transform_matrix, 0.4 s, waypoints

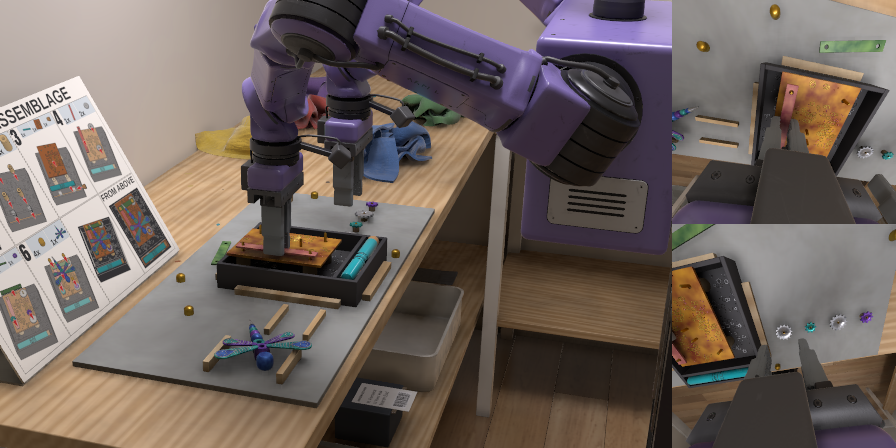R 421 -99 91, 0 0 -100, 1 -100 0, 41. L 472 78 69, 0 0 -100, 2 -100 0, 13. Base. Camera 11 1278 597, 28 -89 -36, -95 -30 1
right matrix: 1.000 0.008 -0.001 0.421 0.008 -1.000 -0.004 -0.099 -0.001 0.004 -1.000 0.091; gripper: 0.041
left matrix: 1.000 0.019 0.002 0.472 0.019 -1.000 0.004 0.078 0.002 -0.004 -1.000 0.069; gripper: 0.013
base: 0.000 0.000 0.000

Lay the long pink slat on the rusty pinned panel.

right matrix: 1.000 0.008 -0.001 0.422 0.008 -1.000 -0.004 -0.098 -0.001 0.004 -1.000 0.091
left matrix: 1.000 0.010 0.002 0.472 0.010 -1.000 0.004 0.078 0.002 -0.004 -1.000 0.064; gripper: 0.010
base: 0.000 0.000 -0.001
